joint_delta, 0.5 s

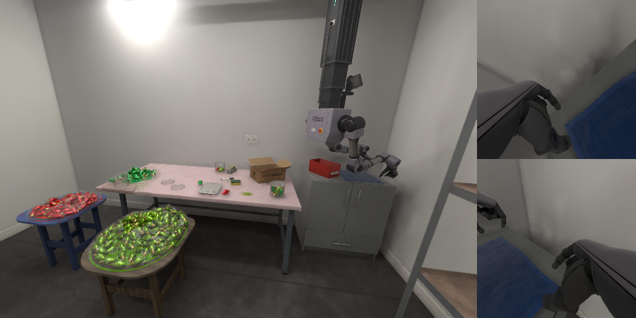R joints 14 -4 93 18 -72 14, 563 -146 875, -4 50 -86, 100 -6 -8, 32, tips 15 14 124, 23 78 126, 5 43 74, -11 40 66, -27 38 60. L joints 38 -14 55 -8 -57 -19, 687 124 878, 5 13 -99, -92 40 1, 32, tips 15 -14 124, 23 -79 126, 5 -44 74, -11 -40 66, -27 -38 60. Torso joints 506. Base. Camera -1061 -1204 1391, 25 93 -26, 97 -26 2

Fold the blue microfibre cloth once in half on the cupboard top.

R501499499499500500501t500500501i500500500m500500500l500500500 L501501498501501500499t500500500i500501500m500500500r500500500l500500501 B507517495
